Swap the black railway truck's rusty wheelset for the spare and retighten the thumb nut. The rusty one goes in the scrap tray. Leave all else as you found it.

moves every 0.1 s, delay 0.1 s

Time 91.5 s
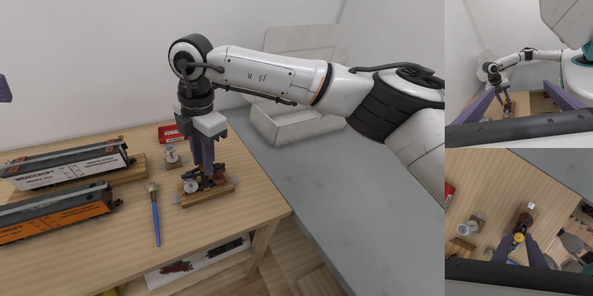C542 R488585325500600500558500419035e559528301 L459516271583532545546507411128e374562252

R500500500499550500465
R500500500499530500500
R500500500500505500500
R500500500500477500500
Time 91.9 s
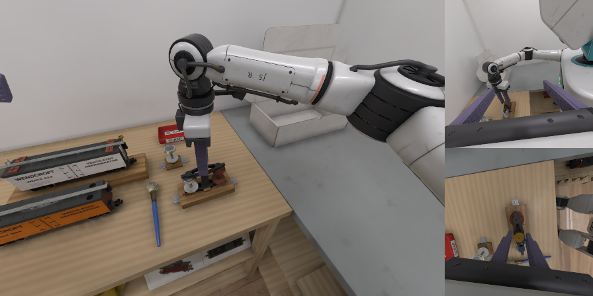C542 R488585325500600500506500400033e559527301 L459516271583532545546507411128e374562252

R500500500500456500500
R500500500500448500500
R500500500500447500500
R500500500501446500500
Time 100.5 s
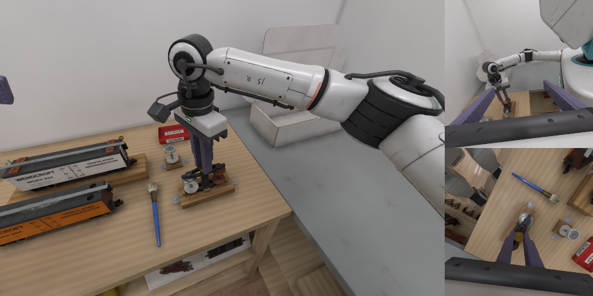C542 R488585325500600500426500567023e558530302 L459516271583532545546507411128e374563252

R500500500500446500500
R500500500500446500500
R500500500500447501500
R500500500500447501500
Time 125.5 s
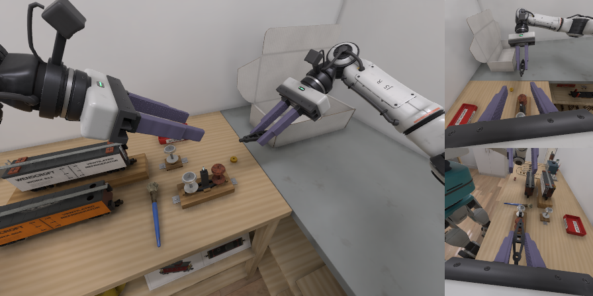C542 R524572339430565472464501593027e599548290 L487551322569558544553501415060e390564273

L524542515495497505500
L520541512496497504500
L514536508497498504500
L508529504
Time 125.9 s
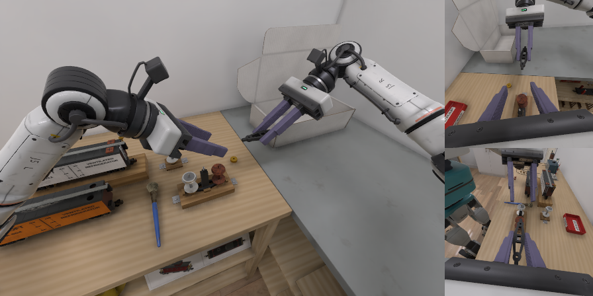C542 R525572339430566472464501593027e599548290 L497570329562566542556500417060e399569277

L503520502500499501500
L500512501
L500505499
hold
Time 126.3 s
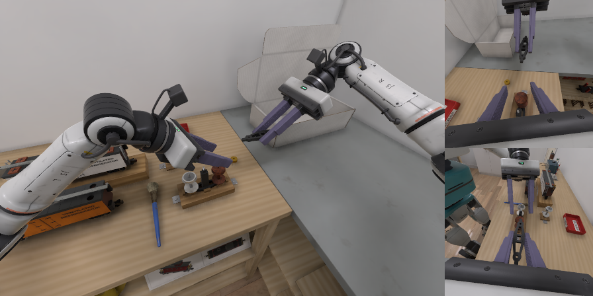C542 R525572339430566472464501593027e599548290 L500579330560568542557500418060e401573276

L500500500
hold
L500501500
L500505500499500500500
L500510500
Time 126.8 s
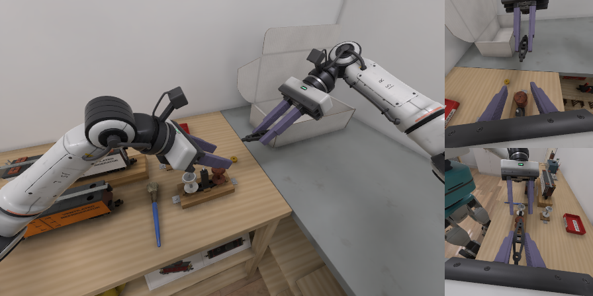C542 R525572339430566472464501593027e599548290 L500580330560568542557500418060e401573276

L500517500
L500522500
L499522500
L499519500
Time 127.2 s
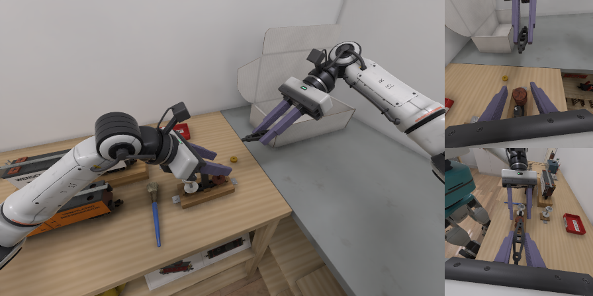C542 R525572339430566472464501593027e599548290 L500588330560568542557500418060e400576273

L500513500
L500508500
hold
L500501500
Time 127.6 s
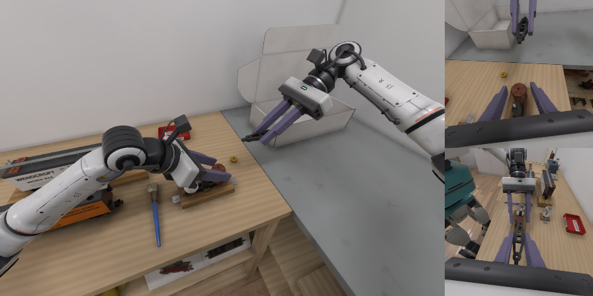C542 R525572339430566472464501593027e599548290 L499593330560568542557500418060e399579270

L500500500500500500460
L500500500500500500460
L500500500500500500460
hold
L501500500500500500460
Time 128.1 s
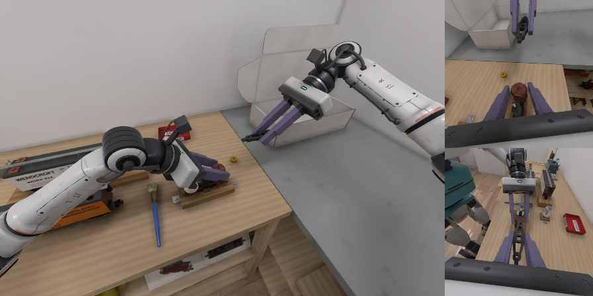C542 R525572339430566472464501593027e599548290 L499593330560568542557500418040e399579270

hold
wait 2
L500498500
L500495500
L500488500
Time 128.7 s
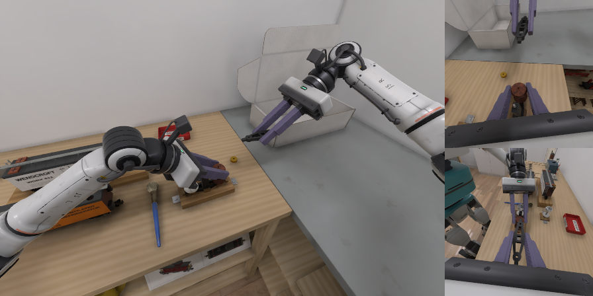C542 R525572339430566472464501593027e599548290 L499593330560569542558500418039e399579270

L500480500
L499469501
L497462503
L492462509
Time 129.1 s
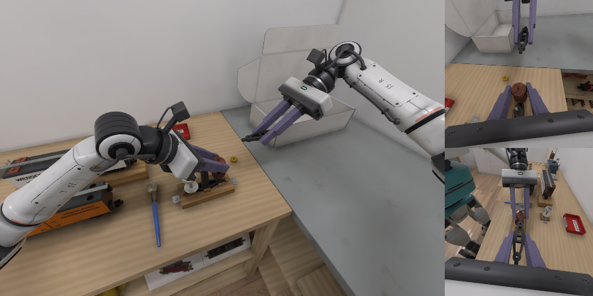C542 R525572339430566472464501593027e599548290 L499584330560568542557500418039e400575274

L487466517499499500500
L479475526499498501500
L472484533500497502500
L467491538500496501500
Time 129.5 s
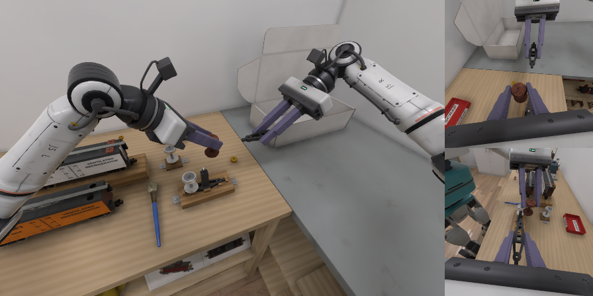C542 R525572339430566472464501593027e599548290 L494570337559570542559499419039e400566280

L466496540499496501500e498492502
L465498541499496502500e501492504
L465500541499496502500
L465500541499496502500
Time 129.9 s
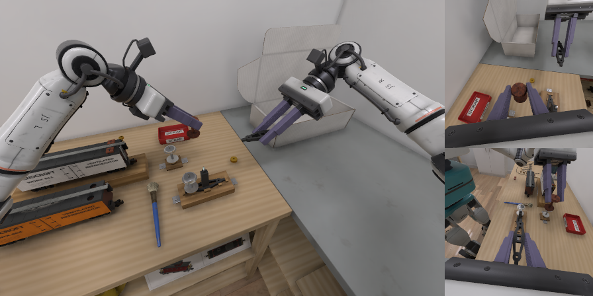C542 R525572339430566473464501593027e599548290 L479568355555572543563499422039e399562281

L466500541500496502500
L466500541500496502500
L466501541499497502500
L468504538499497502500
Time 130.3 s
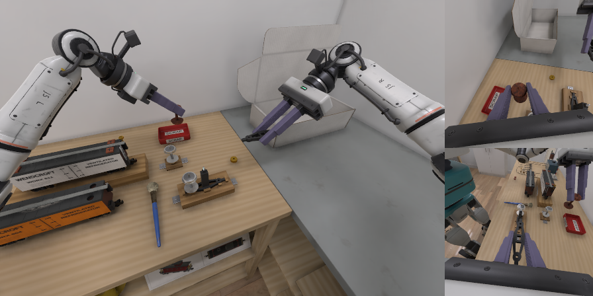C542 R525572339430566473464501593027e599548290 L464568373551574545567499425039e401556284

L472509533500496502500
L479518525
L486526517500498501500
L493531509
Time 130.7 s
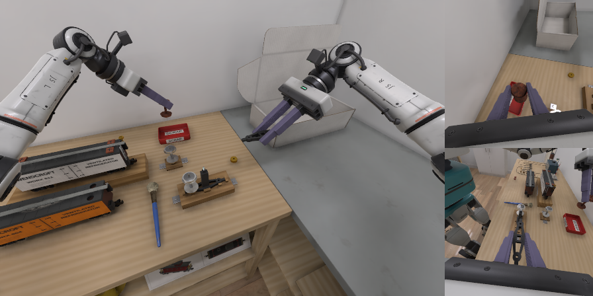C542 R525572339430566473464501593027e599548290 L451572388548575545569499428039e407549289

L498530503
L500523500
L500514499
L500506500
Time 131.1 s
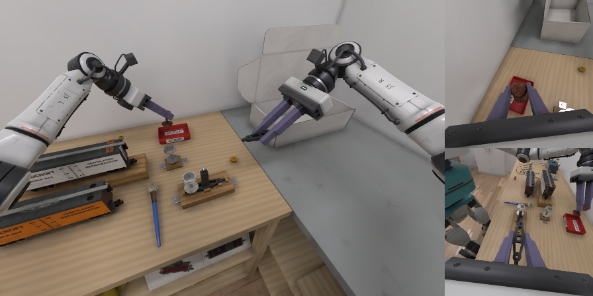C542 R525572339430566472464501593027e599548290 L450584390547576546570499429039e407554288

L500502500
hold
hold
L500504499500500500508
L499510499
